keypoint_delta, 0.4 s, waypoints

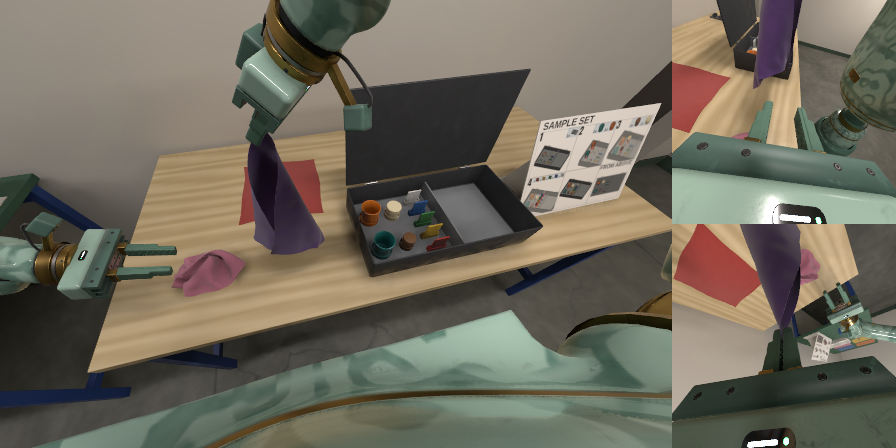R -109 183 282, -57 80 19, -30 0 -95, 2. L -319 384 185, 92 34 20, 21 -1 -98, 32. Base. Head -14 55. Camera 605, 0 82 57, 100 0 0

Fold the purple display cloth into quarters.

R500500500499500496501500504 L529522501505483505503483505 B500500500
